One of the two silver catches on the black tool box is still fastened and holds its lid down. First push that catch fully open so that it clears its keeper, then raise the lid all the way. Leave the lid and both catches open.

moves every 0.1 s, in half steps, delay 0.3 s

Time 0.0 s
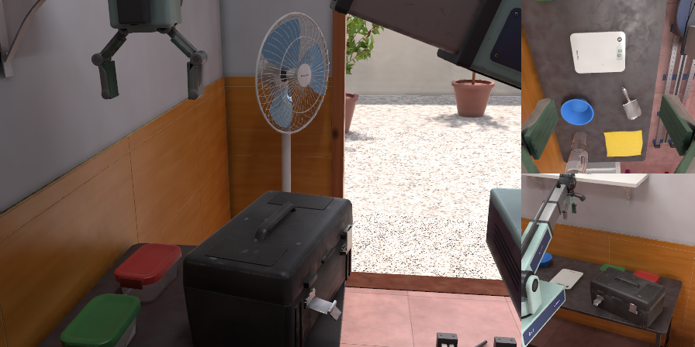C517 R465532431500600500598500483096e488484430

hold
B496500500
B484500500
B469500500
B455500500
B445500501
B440500501
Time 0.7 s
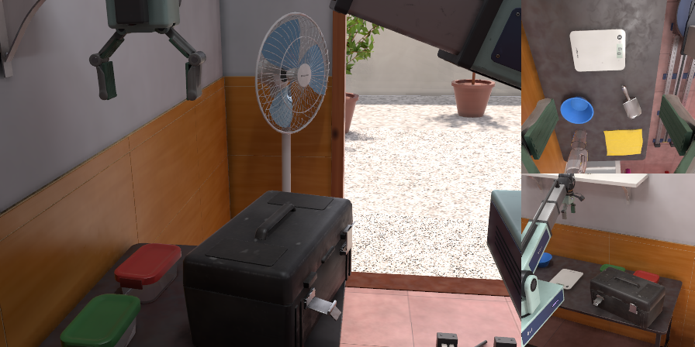C517 R464532425500600500598500483096e487484424

B441500500
B447500500
B457500500
B470500500
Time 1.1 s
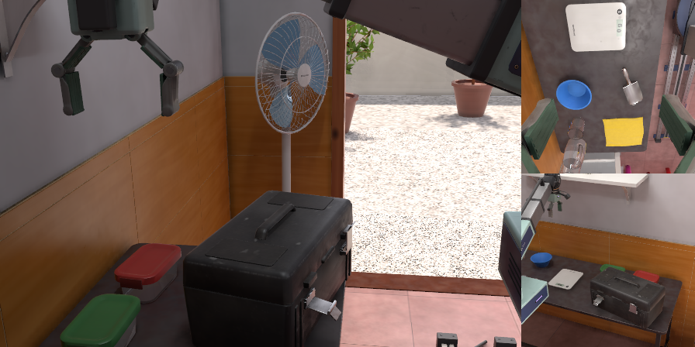C517 R460532401500600500599500483096e483484400

B486500500
hold
hold
hold
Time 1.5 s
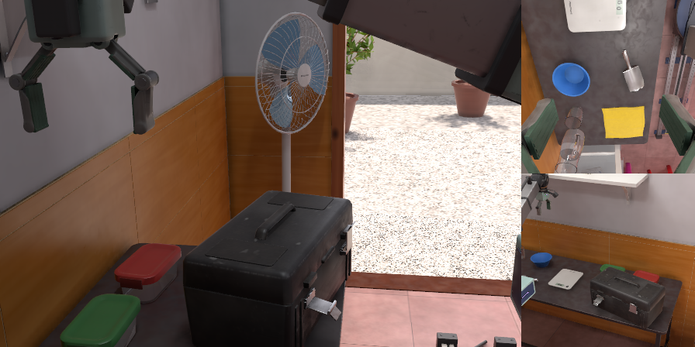C517 R457532387500600500599500483096e481484386

hold
hold
R516508522501500504460
R531514545502502509460
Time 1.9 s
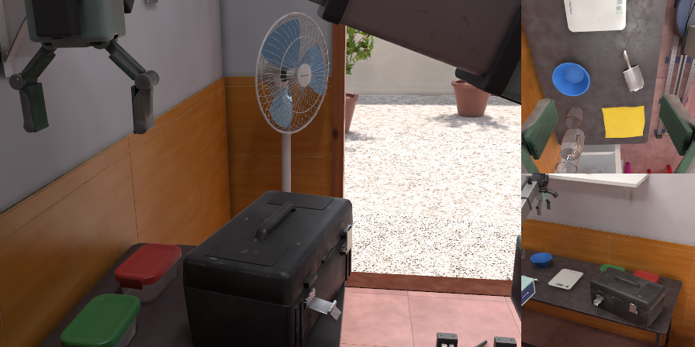C517 R457532388500600500599500483096e481484387

R554526575503504513460
R568532594505504515460
R576538606507504518470
R579540610506504520500
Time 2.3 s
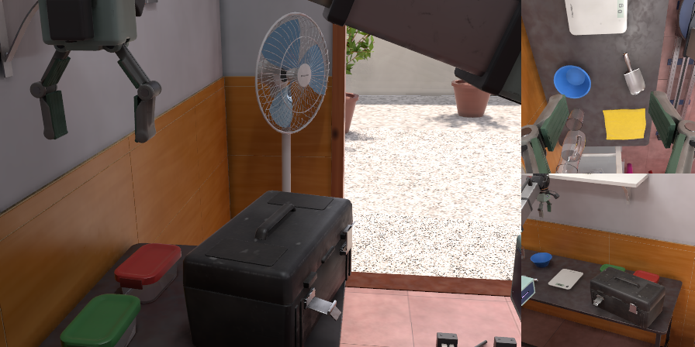C517 R461534394496600501598504482058e486486392

R581542611506504520500
R581542609506504520500
R583544609508504520500
R584544607508504520500
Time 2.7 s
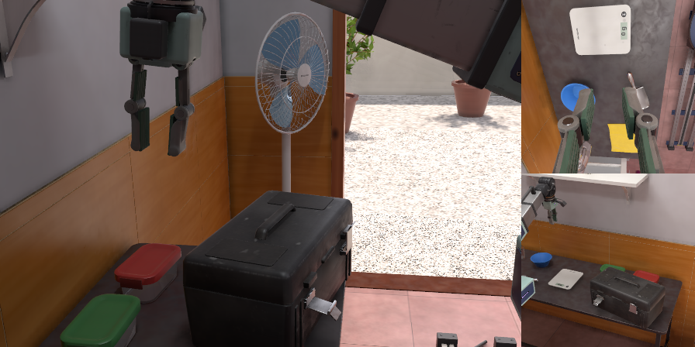C517 R473540411486599504597514480029e504493405

R582546607508506520500
R582546607508506520500
R582546607508506520500
R582548607506504520500
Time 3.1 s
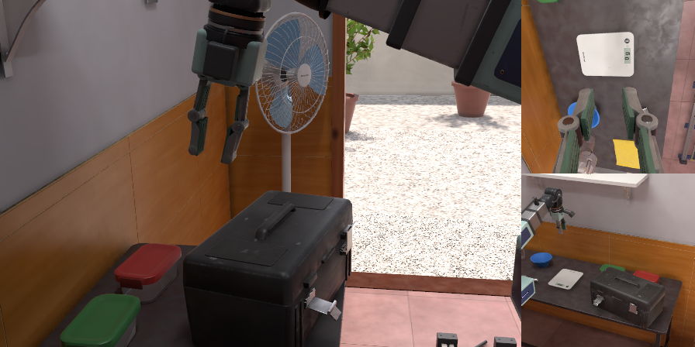C517 R487547429475597507594526479029e523501417

R579548609506504520500
R573550611506504520500
R561550617508504520500
R552550621508506518500
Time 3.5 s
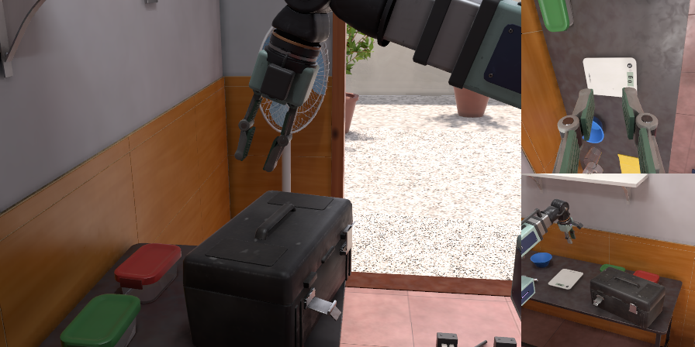C517 R500555446465593511590537477029e540510429

R548550624507506518500
R551548625507506518500
R556550622507504518500
R565552618507504518500
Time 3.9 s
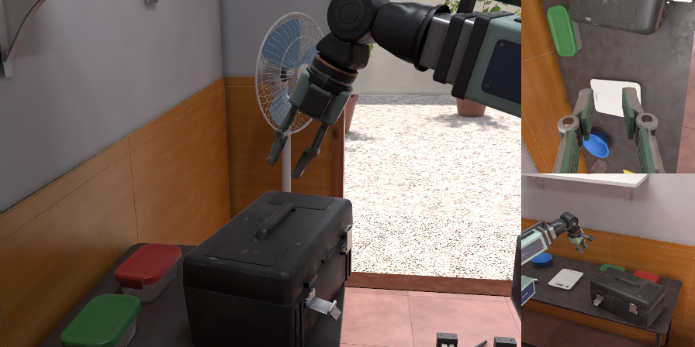C517 R509563466455588515585547476029e553519441

R571554611507504518500
R578554606507506518500
R583558599507506518500
R589560594507506518500
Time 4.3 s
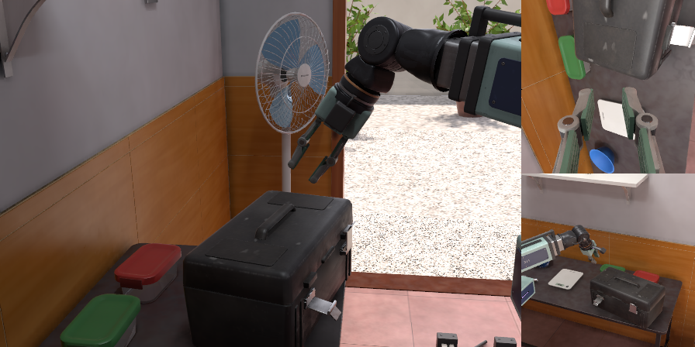C517 R518572485447582518579556476029e564528455

R594566587508506520500
R596570579508506520500
R592576576508506520500
R586578577506506520500
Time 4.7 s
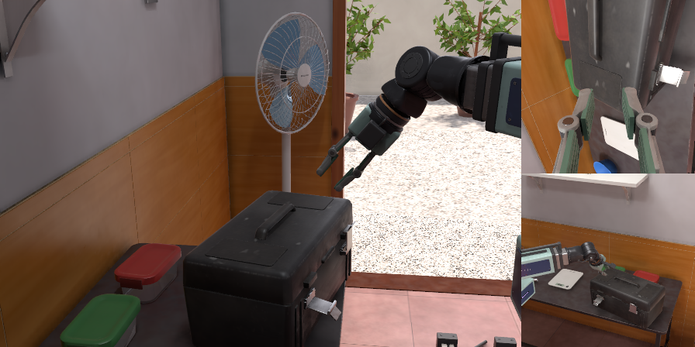C517 R532581501439576522572565476029e579539466

R574582587506506520500
R562582593506506520500
R547580589507504518500
R535574579505504515500
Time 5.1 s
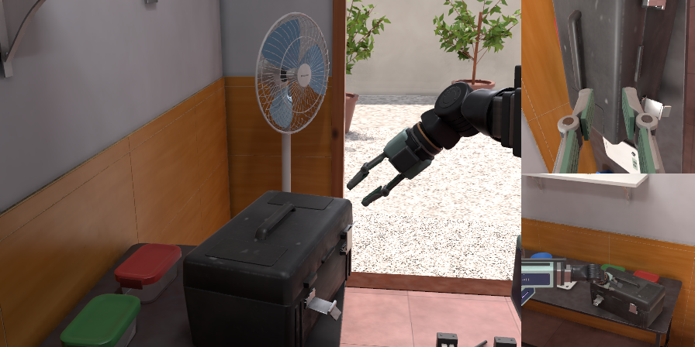C517 R546594514431567527563574477029e593553475

R522562562504504511500
R513548546503504507500
R507530526501502504500
R503516513
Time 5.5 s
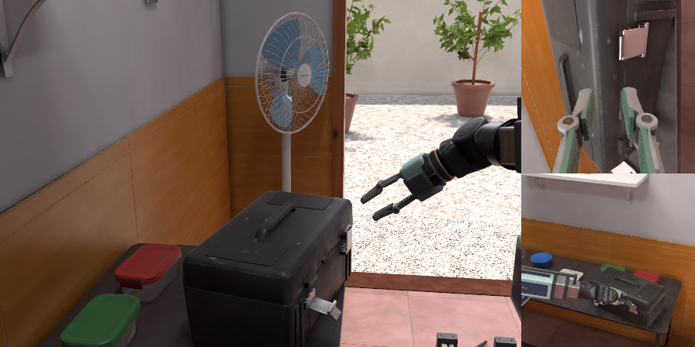C517 R552606527425559530555581478029e600567486

hold
hold
hold
R483516513
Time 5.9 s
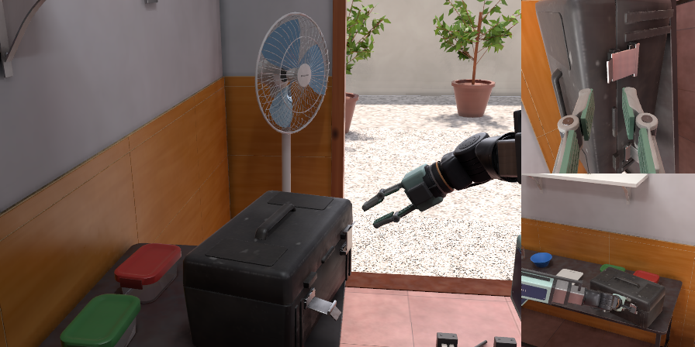C517 R553610531424557531553582478029e601571489

R468534526
R463544531
R468544526500502500500
R478534516
R484528509
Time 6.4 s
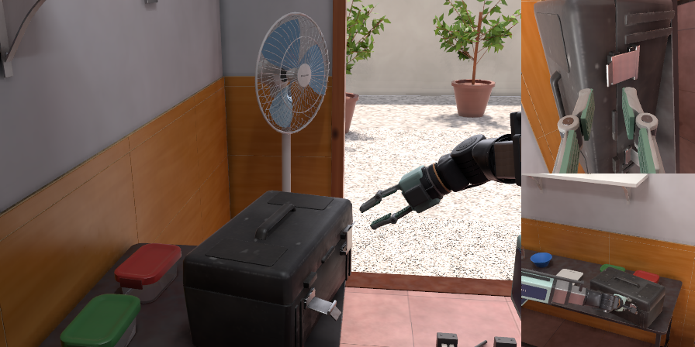C517 R550613533424557531553582478029e598574493

R493522505
R500518500
R509516496502500500500
R518516492504500503500
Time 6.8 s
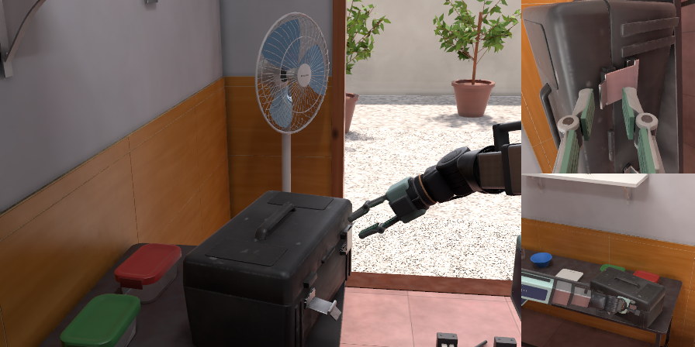C517 R546618536424557532553582477029e595579495

R527522487505500507500
R533530487506500511500
R536540485507500518500
R536548485508500520500
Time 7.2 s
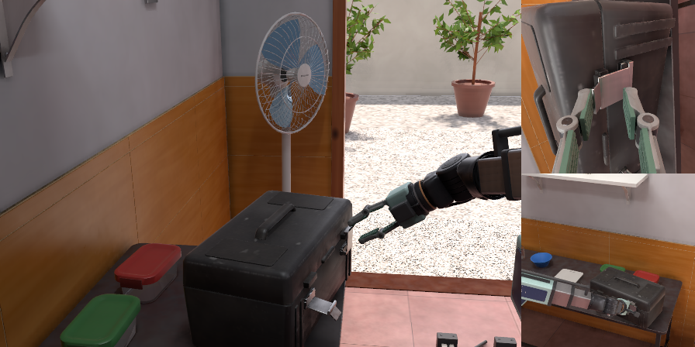C517 R548621535424556532552583478029e597581493

R527556487510500522500
R520560492511500525500
R509558496511500525500
R502556500511500525500
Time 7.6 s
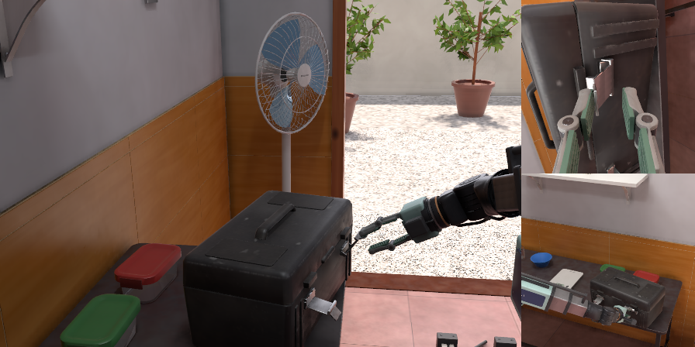C517 R553627533419547534543588481029e604592490

R498546502510500522500
R495538503508500518500
R496528501505500513500
R498520502504500509500
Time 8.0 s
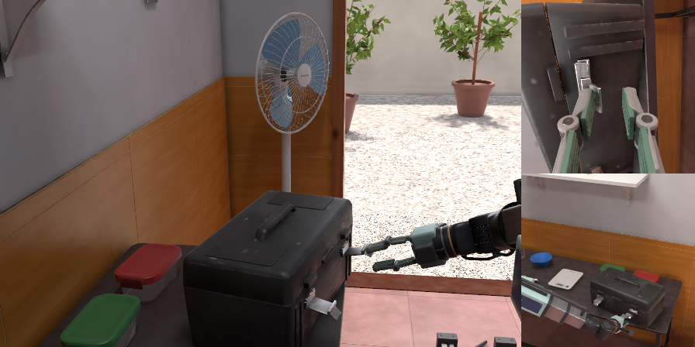C517 R555637532413533537530594487029e608607490

hold
hold
hold
R498504502
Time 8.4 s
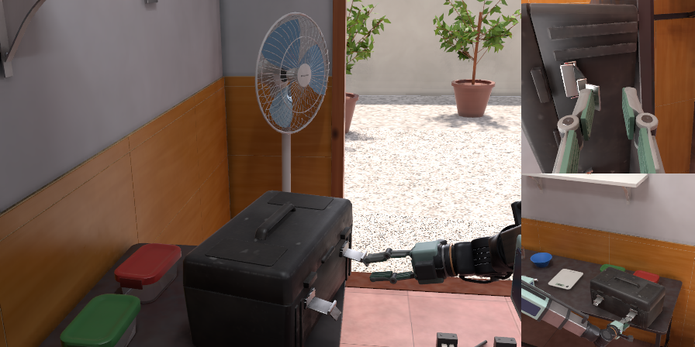C517 R554641532411525538523597491029e608613490

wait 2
R503494495501500504500
R507482487504500511500
R505462468507500518500
R495446448510500522500
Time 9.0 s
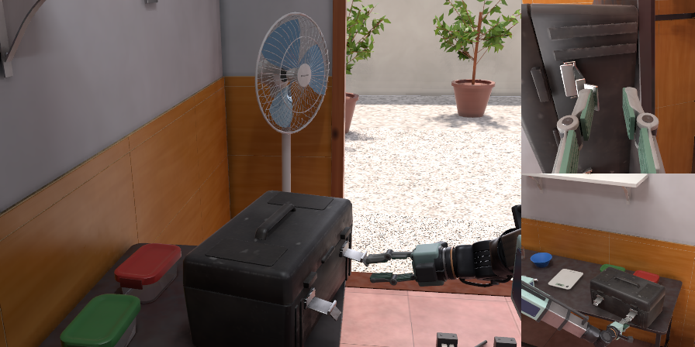C517 R554641532411524538522597491029e608614490

R474436429511500525500
R454434419511500525500
R434440415508500520500
R425452421507500516500
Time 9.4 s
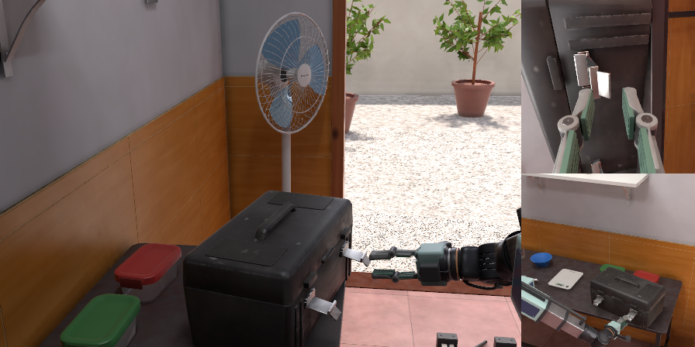C517 R555635527409513539512599495029e609613483

R426466435
R434478456
R454488474
hold
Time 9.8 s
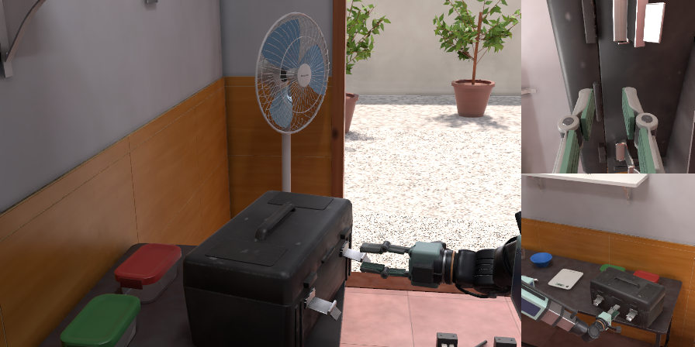C517 R544626514408502539501600499029e600610471

hold
hold
hold
hold
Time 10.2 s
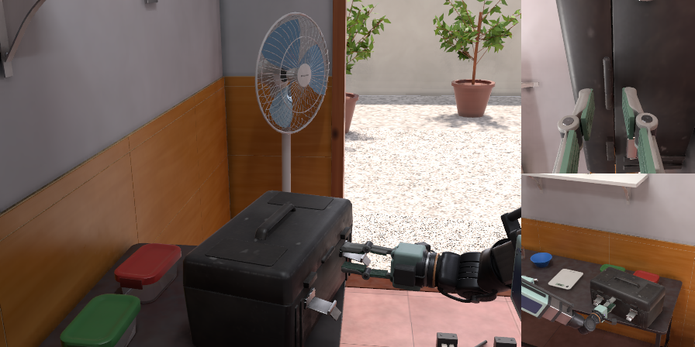C517 R537624509408500539500600500029e596609468

hold
R500500502
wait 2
R487500505
R475500511
R466500515
R466500515
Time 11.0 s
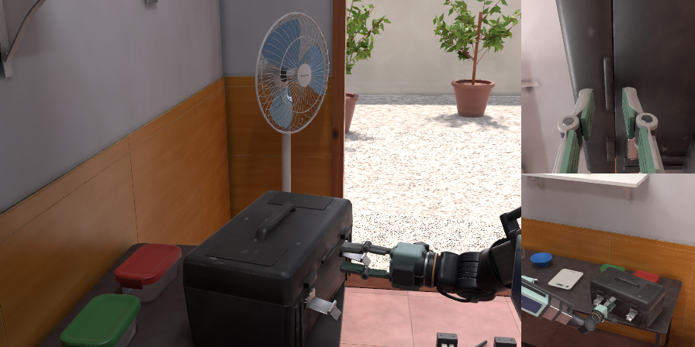C517 R537624509408500539500600500029e595609468

R473500511
R482500508
hold
hold
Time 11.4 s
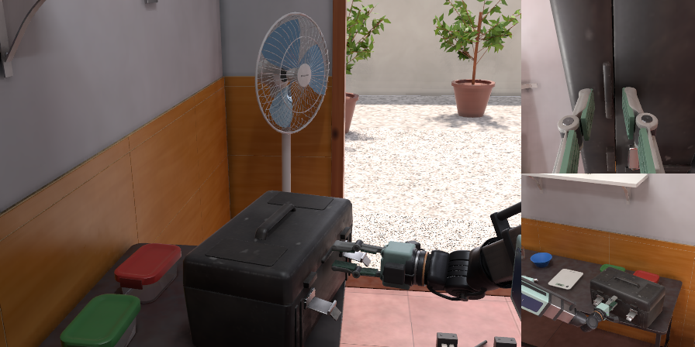C517 R532624512408500539500600500029e591609471

hold
R500500500500500500471
hold
hold
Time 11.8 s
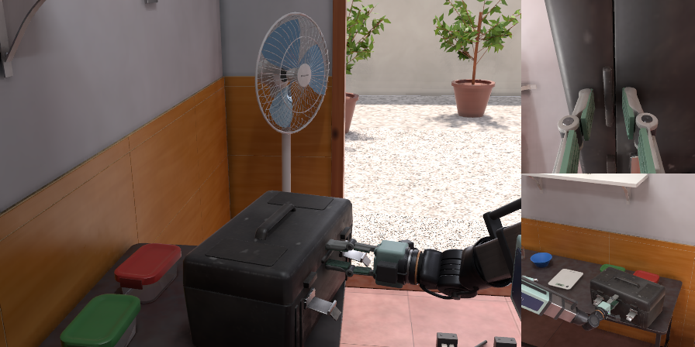C517 R530624512408500539500600500029e590609471

hold
hold
hold
hold
hold
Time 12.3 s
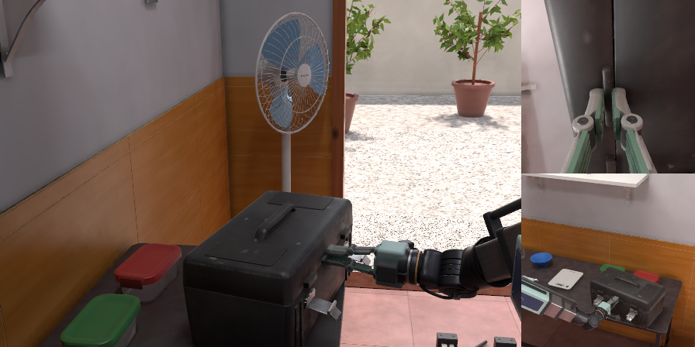C517 R530624512408500539500600500008e590609471

R498490500499500496500
R498480500496500491500
R496462501492500482500
R493446503489500475500
R487428503486500469500
R482416507483500462500
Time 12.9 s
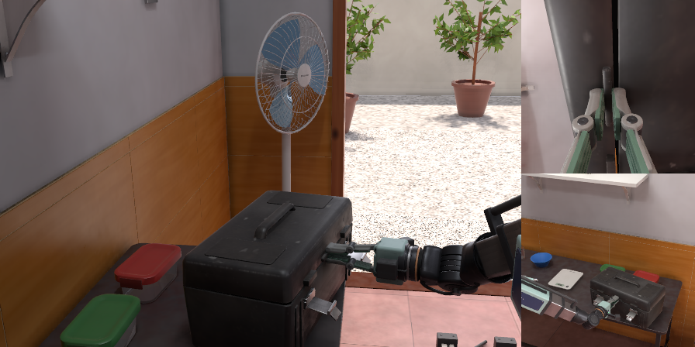C517 R530622512408505539505600498008e590605471

R476408509482500457500
R469404512481500455500
R462404517481500455500
R457406520481500453500
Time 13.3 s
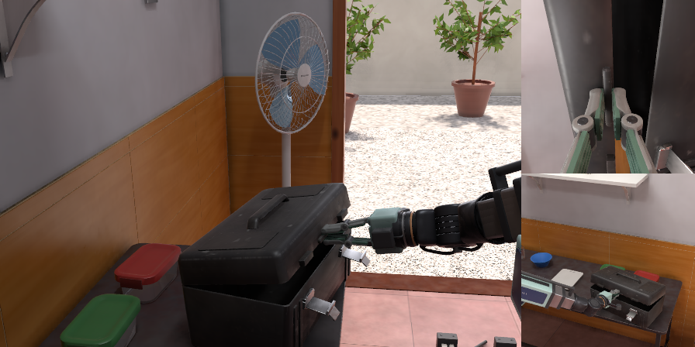C517 R528610513411528537525596489008e587584471

R450410522481500453500
R444416525479500453500
R437420528479500453500
R433426529479498453500
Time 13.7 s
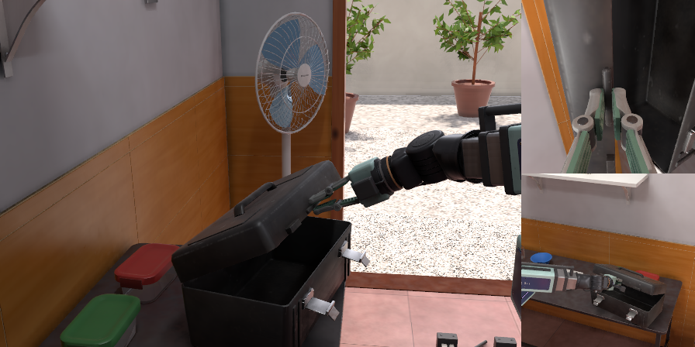C517 R522595516422554533549584479008e577560475

R428432532480498451500
R424438533480498451500
R417444536480498451500
R415452537479498453500
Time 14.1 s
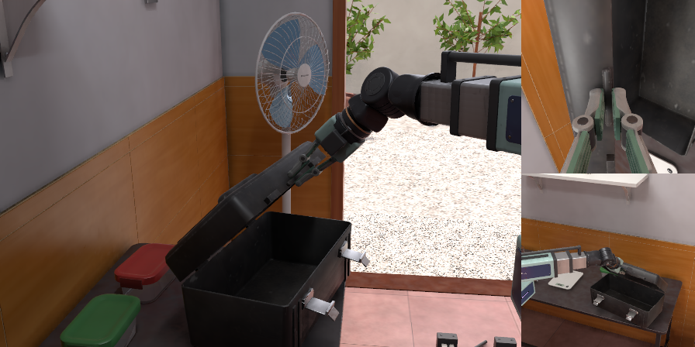C517 R512582520440576525569565470008e559539485

R410458538479498453500
R408466538481498455500
R406474540482498459500
R406482540485498464500
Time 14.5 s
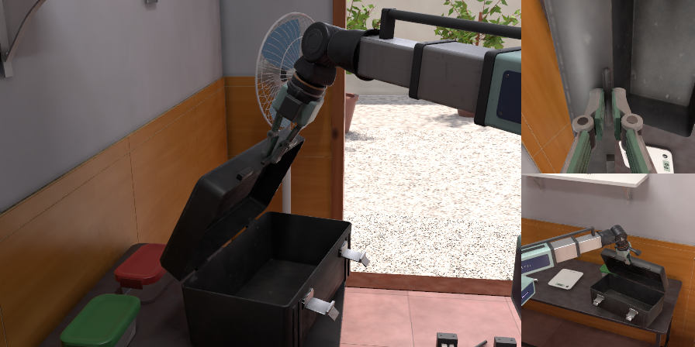C517 R499574526463591516584541464008e535524497

R406490538486498470500
R408496538489498475500
R415504535488498477500
R422508531488498479500
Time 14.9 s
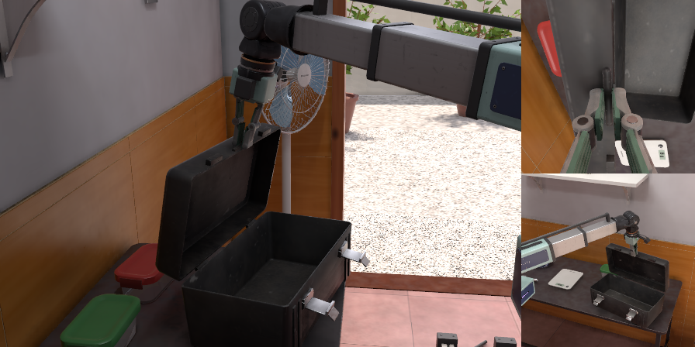C517 R484569532483598508590519461008e510517509

R433512525490498480500
R443512521490498481500
R456512515491498484500
R465512511492498488500
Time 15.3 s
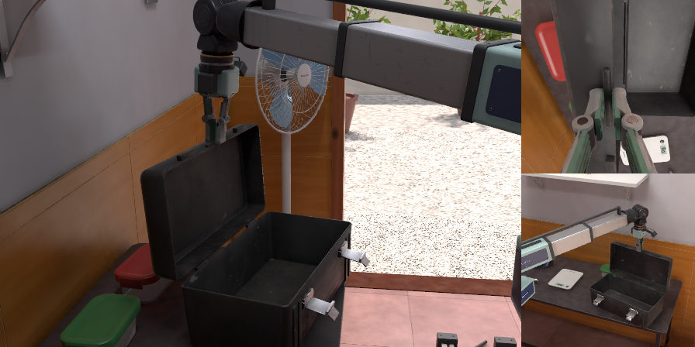C517 R472570538496600502592505460008e491516518

R479510504495498493500
hold
hold
R498504498498498500500
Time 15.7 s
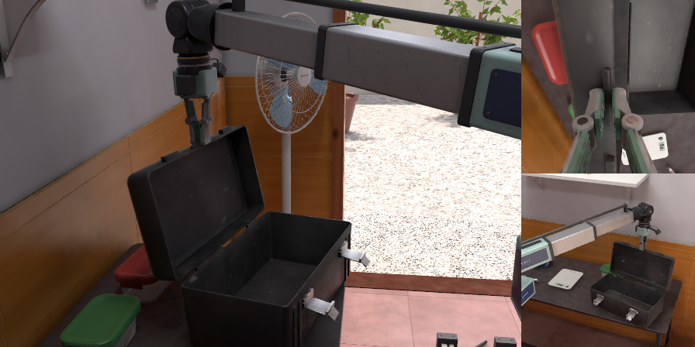C517 R466571540504600499592496460008e481517523

R498504498
hold
hold
R500500500500500500500
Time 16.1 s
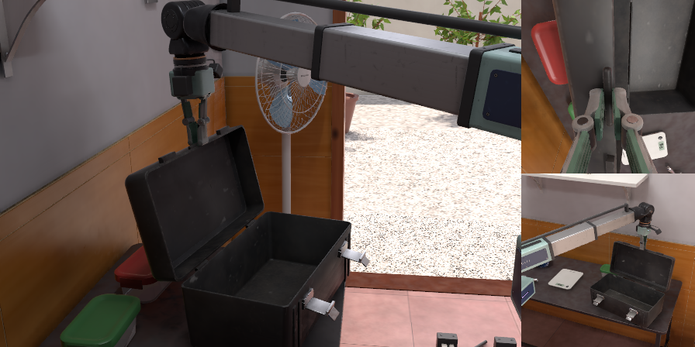C517 R465571540504600499592495460008e480517524

hold
hold
hold
R500500500500500500520
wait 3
R500496500501500504510
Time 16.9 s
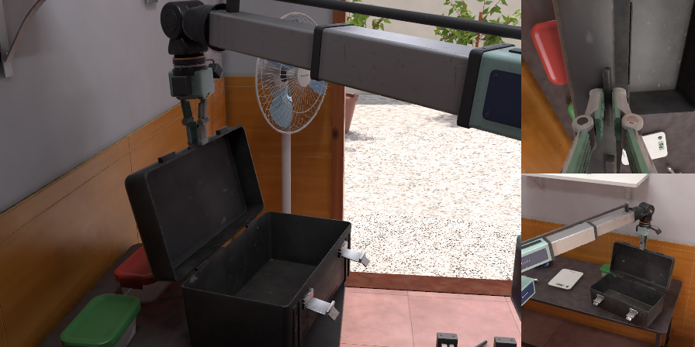C517 R465571540505600499592495460013e480517524

R500484498505498515500
R507472495510498529516
R523464488517498538500
R543462480520500543523
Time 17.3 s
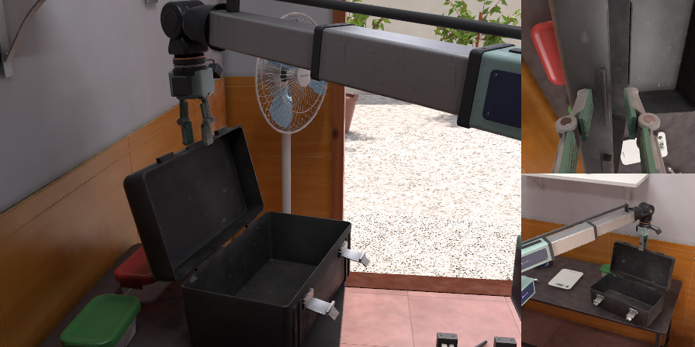C517 R465571540504600499592496460038e481516523

R567462471519500545500
R587466463519500545532
R601474456519500545500
R604480454518500541500
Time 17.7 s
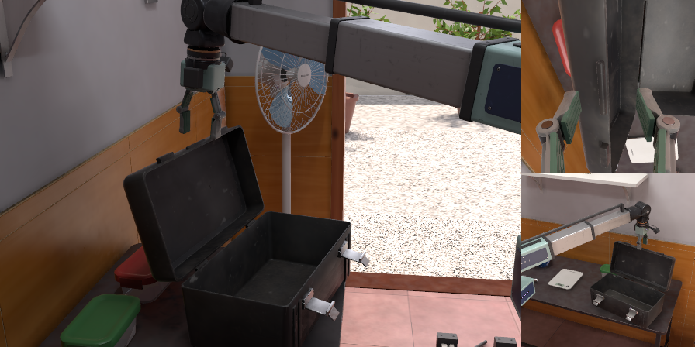C517 R469565539484598507591518462071e499513515

R597486457515500534500
R581490464511500527500
R558494475507500518500
R538496483504500511500
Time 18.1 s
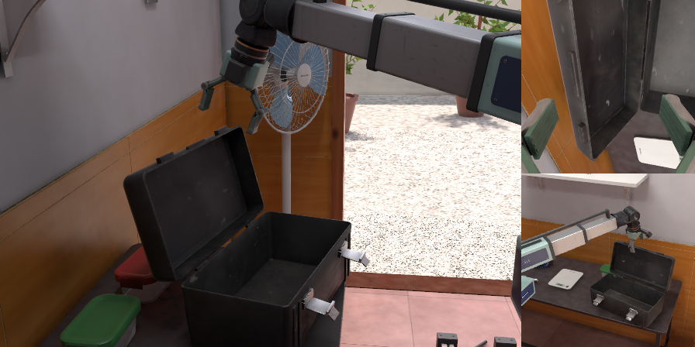C517 R485561532460590517583543465096e526514502

hold
hold
hold
hold
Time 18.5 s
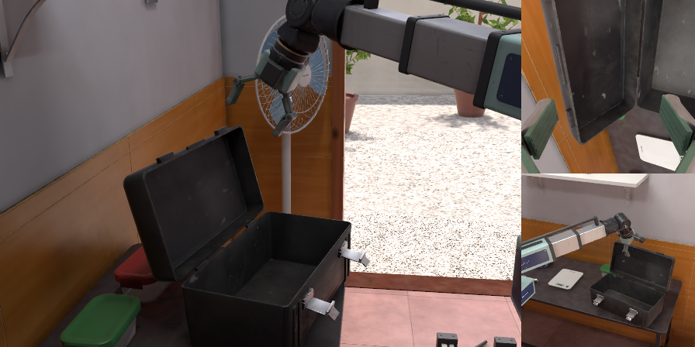C517 R494560528451585520578553467096e537516496

hold
hold
R500500498
hold
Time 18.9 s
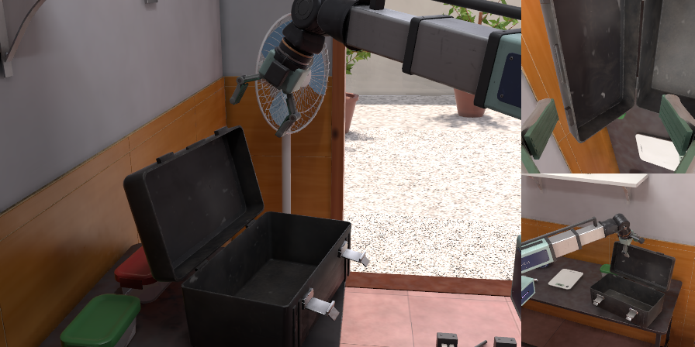C517 R495560528451585520578553467096e538516496

hold
hold
hold
hold
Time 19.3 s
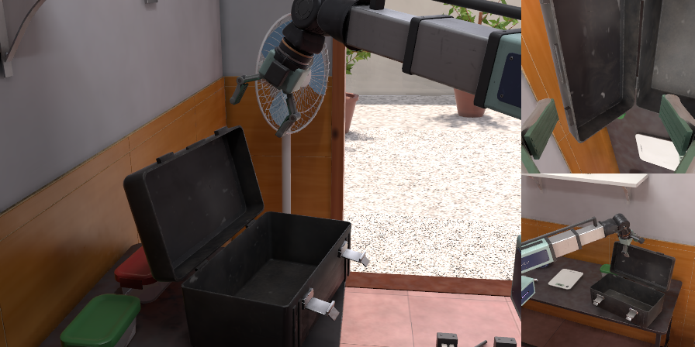C517 R495560527451585520578553467096e538516496

hold
hold
hold
hold
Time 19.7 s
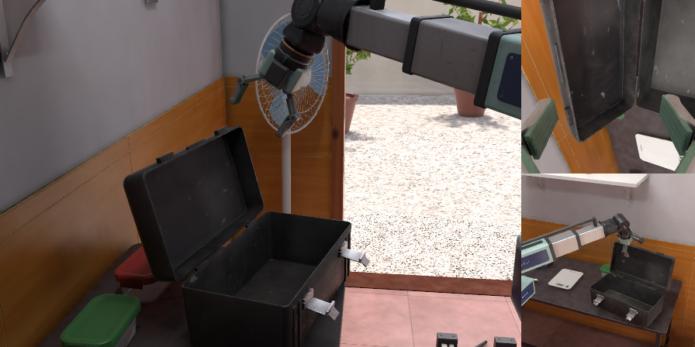C517 R495560527451585520578553467096e538516496

done
